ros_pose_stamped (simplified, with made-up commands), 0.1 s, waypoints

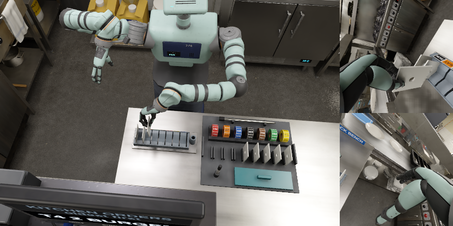R 396 -302 362, 0 0 -100, 92 -39 0, 81, tips 13 -10 103, 18 89 104, 3 90 105. L 526 -121 191, 37 0 -93, 1 100 0, 0, tips 12 -34 105, 20 -46 105, 5 -46 105. Base. Camera 1071 10 1249, -50 -4 -87, -8 100 0
right_pose: {position: {x: 0.3965, y: -0.3017, z: 0.3623}, orientation: {x: -0.832, y: -0.554, z: 0.001, w: 0.001}}
right_gripper: {position: 0.0806}
right_thumb: {thumb_x: 0.0126, thumb_y: -0.0104, thumb_z: 0.1033}
right_index: {index_x: 0.0178, index_y: 0.0890, index_z: 0.1043}
right_middle: {middle_x: 0.0034, middle_y: 0.0896, middle_z: 0.1053}
left_pose: {position: {x: 0.5263, y: -0.1211, z: 0.1911}, orientation: {x: 0.004, y: 0.982, z: 0.000, w: 0.189}}
left_gripper: {position: 0.0000}
left_thumb: {thumb_x: 0.0124, thumb_y: -0.0342, thumb_z: 0.1046}
left_index: {index_x: 0.0200, index_y: -0.0459, index_z: 0.1055}
left_middle: {middle_x: 0.0053, middle_y: -0.0462, middle_z: 0.1052}
base: {forward: 0.0000, left: 0.0000, turn_left: 0.000}

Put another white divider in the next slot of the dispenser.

right_pose: {position: {x: 0.3965, y: -0.3011, z: 0.3625}, orientation: {x: -0.832, y: -0.554, z: 0.001, w: 0.000}}
left_pose: {position: {x: 0.5269, y: -0.1196, z: 0.1910}, orientation: {x: 0.004, y: 0.982, z: -0.002, w: 0.190}}
left_thumb: {thumb_x: 0.0146, thumb_y: -0.0480, thumb_z: 0.0993}
left_index: {index_x: 0.0185, index_y: -0.0400, index_z: 0.1035}
left_middle: {middle_x: 0.0048, middle_y: -0.0402, middle_z: 0.1022}
base: {forward: 0.0002, left: -0.0005, turn_left: 0.000}
